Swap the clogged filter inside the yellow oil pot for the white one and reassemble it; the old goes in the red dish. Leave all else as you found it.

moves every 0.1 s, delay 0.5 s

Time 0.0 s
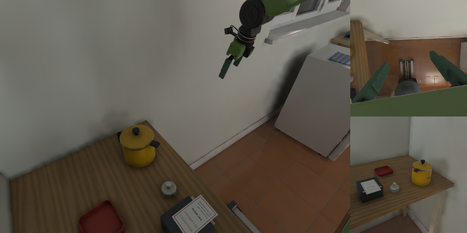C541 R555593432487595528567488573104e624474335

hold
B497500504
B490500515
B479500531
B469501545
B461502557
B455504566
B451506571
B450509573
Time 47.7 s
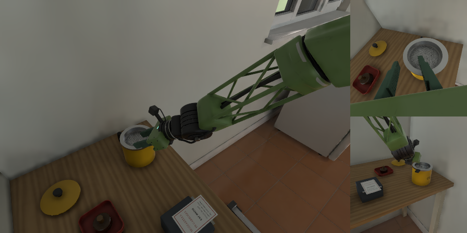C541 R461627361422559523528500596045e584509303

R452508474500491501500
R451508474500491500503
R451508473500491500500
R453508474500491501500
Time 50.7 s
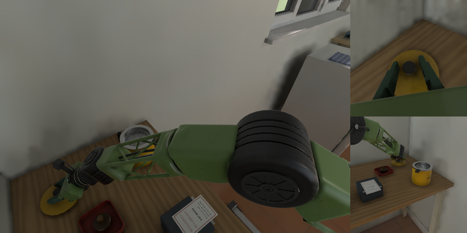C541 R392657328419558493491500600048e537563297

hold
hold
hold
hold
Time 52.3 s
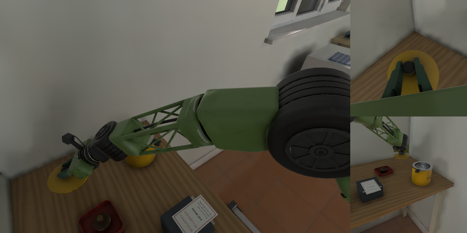C541 R406635337418558497496500600026e549544299

R545480530500504500500
R544480530500504499500
R541485527500504499500
R535492524500504500500
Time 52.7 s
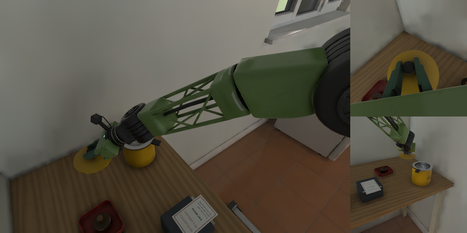C541 R425626350419558502502500600026e562530303

R524503517
R512512509
R504513503
R502508501
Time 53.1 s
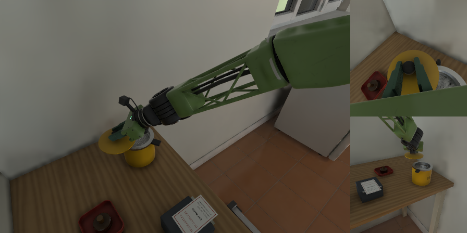C541 R444618362419558507508500600026e576518307

hold
R500502500
hold
hold
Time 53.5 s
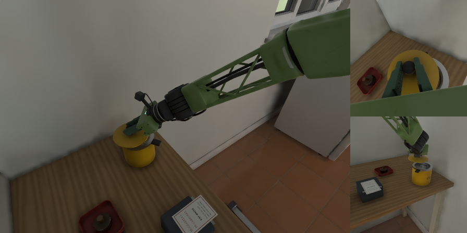C541 R453620368419558509511500599026e582514310

hold
R502500509
R505502517
R506507519499500500500
R504510514
R502511509500501500500
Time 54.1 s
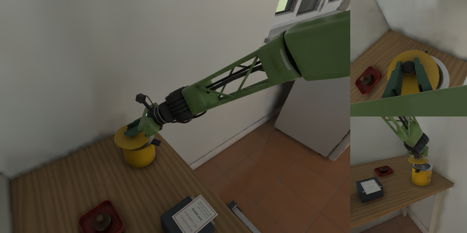C541 R453621368419558509511500599026e581515311

R501510504
R500509500
R500509500
R500507500
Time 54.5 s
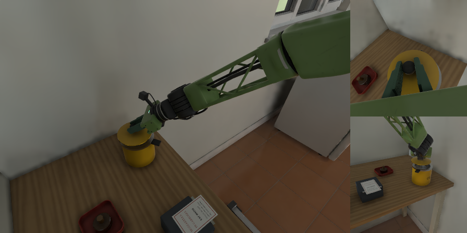C541 R455623374419558509511500599026e582517314

R500506500
hold
hold
hold
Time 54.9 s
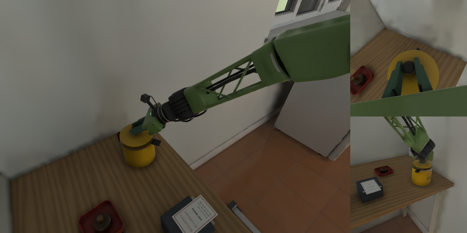C541 R455627376419558510512500599026e580519316

R500500500500500500522
hold
hold
hold
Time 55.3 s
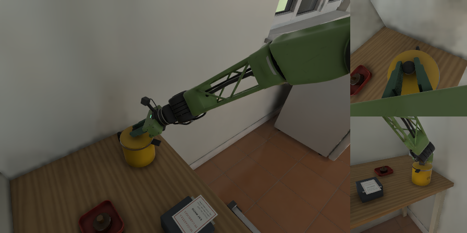C541 R455630376419558510512500599026e579521317

hold
hold
hold
hold
